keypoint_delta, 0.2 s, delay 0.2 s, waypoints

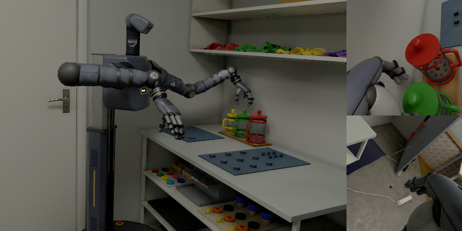R 8 325 1361, 0 100 0, 69 0 -72, 96, tips 15 -12 123, 21 106 124, 4 106 125, -13 107 122, -28 104 102. L 470 331 2304, 0 100 0, -88 0 47, 60, tips 15 -9 124, 24 -84 125, 6 -84 125, -10 -40 65, -22 -40 57. Base. Camera 565, 1 19 98, 100 -5 0

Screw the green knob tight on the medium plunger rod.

R501500501 L429494463496500504503501499t501500500i500500500m500500500r500500500l500500502 B500500501
